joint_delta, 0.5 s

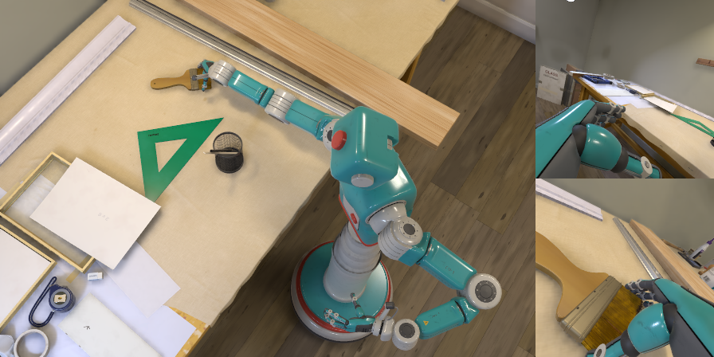R joints 41 57 23 37 3 -56 62, 283 -607 10, 35 -14 -92, -23 -97 6, 63, tips 11 -12 79, 14 71 81, 3 72 81, -8 72 79, -19 67 69. L joints -66 47 63 131 -26 41 170, 227 220 126, 18 -95 -24, -98 -16 -12, 63, tips 10 8 81, 14 -69 82, 3 -70 83, -8 -70 80, -19 -69 68. Torso joints 305. Camera 527 479 1510, -18 -41 -90, -92 39 0

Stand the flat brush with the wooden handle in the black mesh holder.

R385492571610552461475492t498519503i499487503m500489502r501496501l500496502
